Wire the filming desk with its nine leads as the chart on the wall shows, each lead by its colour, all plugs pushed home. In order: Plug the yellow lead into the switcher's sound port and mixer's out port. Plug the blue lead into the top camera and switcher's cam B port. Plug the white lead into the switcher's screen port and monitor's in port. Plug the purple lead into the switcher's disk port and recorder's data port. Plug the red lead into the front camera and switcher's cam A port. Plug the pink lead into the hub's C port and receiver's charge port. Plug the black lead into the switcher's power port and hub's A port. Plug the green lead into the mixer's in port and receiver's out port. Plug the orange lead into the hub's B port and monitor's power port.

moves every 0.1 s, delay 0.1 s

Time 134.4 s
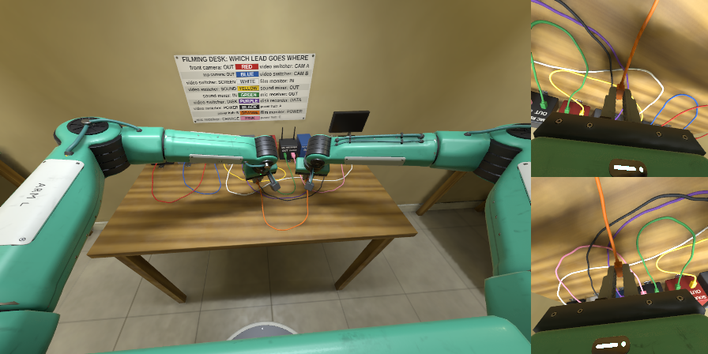C544 R540622378504591542401499511012e618548314 L491622376486591539405498469012e412549324 E496543

R507498520501489500500 L542499522501517499500
R505498514501491500500 L531498517501513499500
R503498508500494500500 L519498510501508499500
R500498503 L507499504
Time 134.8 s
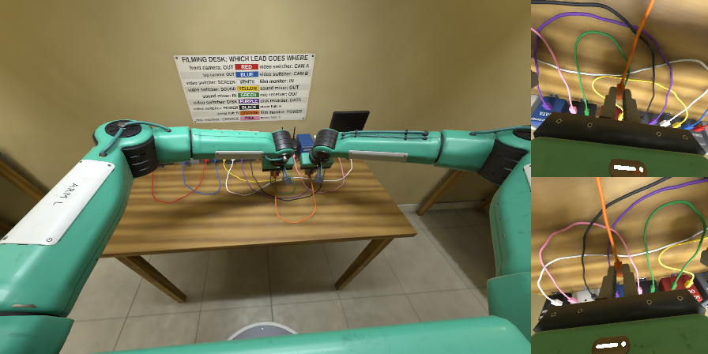C544 R543621386497591542400499496012e620548313 L507622384495591542400499491012e426551326 E496543

L501499500500501500500
R499499499 L498499500
hold
hold
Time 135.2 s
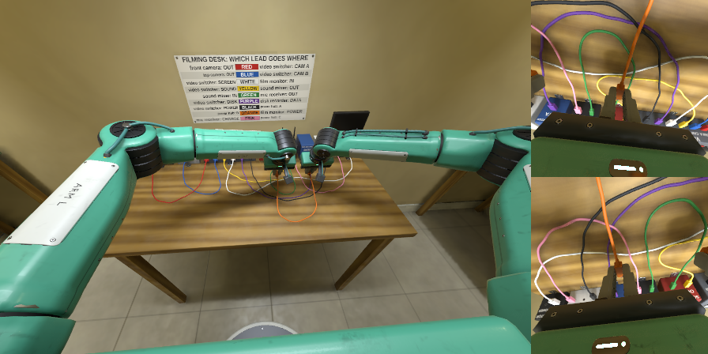C544 R544621387497591542400499495012e620549313 L509622385496591542400499493012e428552326 E496543

hold
R498498498 L498499499
R497498498 L497499499
hold
hold
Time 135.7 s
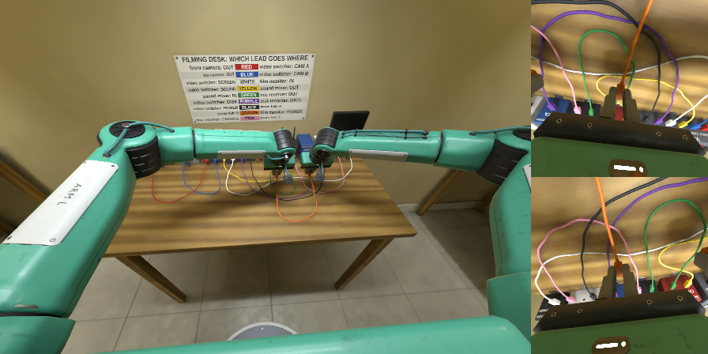C544 R543621387497591542400499495012e620549313 L508622385496591542400499493012e427552326 E496543

hold
hold
B501494500
R499499499 B504484500
B507472500
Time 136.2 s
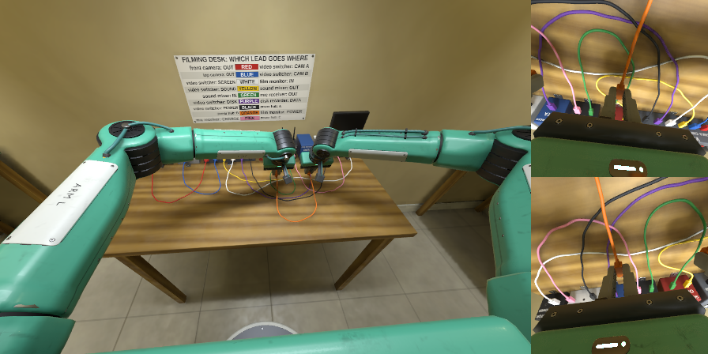C544 R544621387497591542400499495012e621549313 L509622385496591542400499493012e428552326 E496543

B509461500
B511452500
B513446500
B514441500
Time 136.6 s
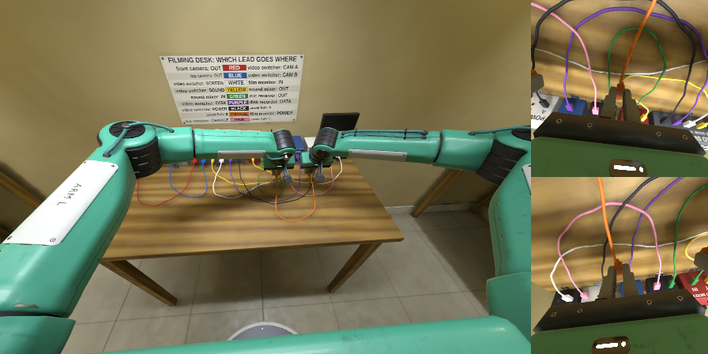C544 R544621387497591542400499495012e620549313 L509622385496591542400499493012e428552326 E496543

B514439500
B515438499
B514441499
B513445500
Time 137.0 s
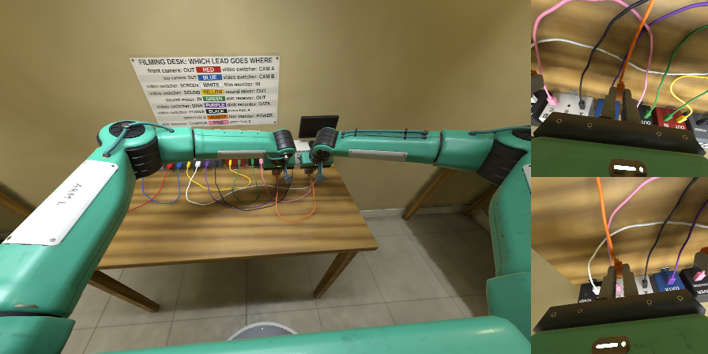C544 R543621387497591542400499495012e620549313 L508622385496591542400499493012e427552326 E496543

B511451500
L497498498 B509459500
B507470500
B505481499
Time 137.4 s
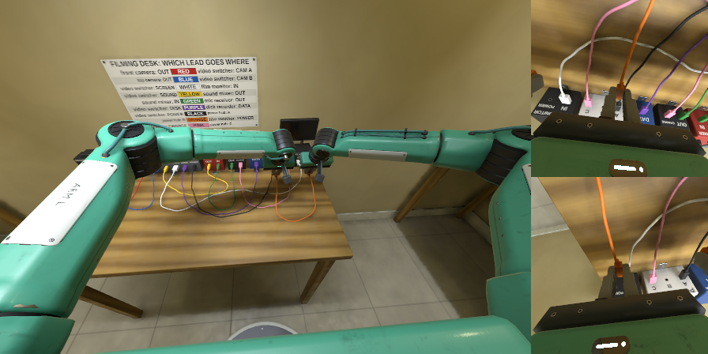C544 R543621386496591542400498495012e619548313 L508622385496591542400499493012e426552326 E496543

hold
hold
hold
hold
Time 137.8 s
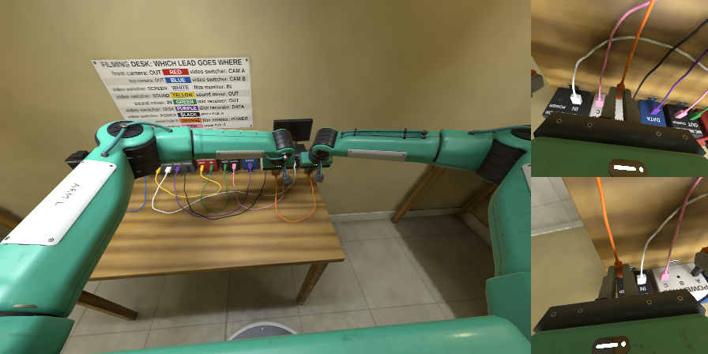C544 R543621386497591542400499495012e619548313 L508622385496591542400499493012e426552326 E496543

hold
hold
hold
hold
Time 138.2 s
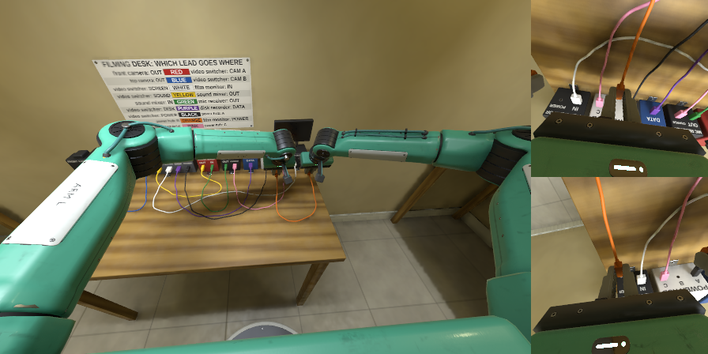C544 R543621387497591542400499495012e620549313 L508622385496591542400499493012e427552326 E496543

hold
hold
R498500506 L500500506
R497501514 L501501514
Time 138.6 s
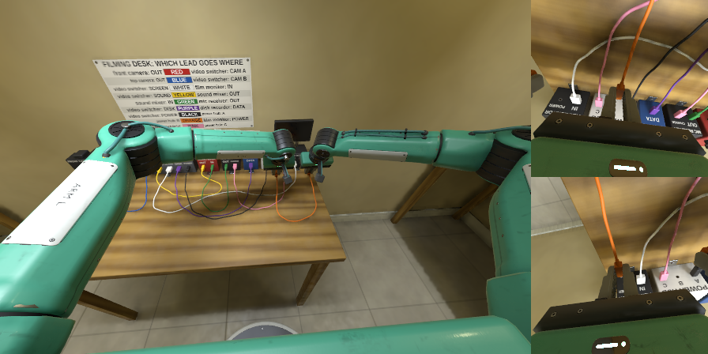C544 R543621387497591542400499495012e620549313 L508622385496591542400499493012e427552326 E496543

R495504522 L501503521
R495506526 L501505525501500499500
R496507523 L500507522
R498508517 L498508517
